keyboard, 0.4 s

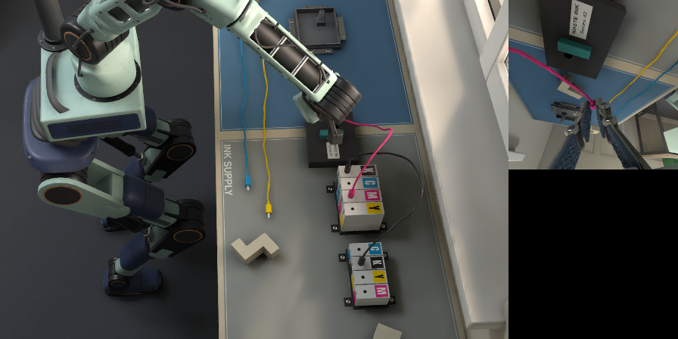R 120 1168 931, -10 76 64, -84 28 -47, 11. Base. Camera 1275, 0 84 54, 100 0 0

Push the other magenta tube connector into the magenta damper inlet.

> d17 r57 s69 k3 q5 l16 x11
